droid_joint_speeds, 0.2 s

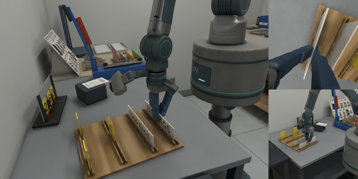R joints -24 47 115 0 18 110, 469 198 50, 0 0 -100, 100 9 0, 4. Torso joints 332. Base. Camera 700 734 437, -25 -87 -43, -95 30 -7

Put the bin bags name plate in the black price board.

[0.00, -0.09, 0.02, 0.00, 0.06, 0.00, 0.96, 0.000, 0.000, 0.000, 0.00]
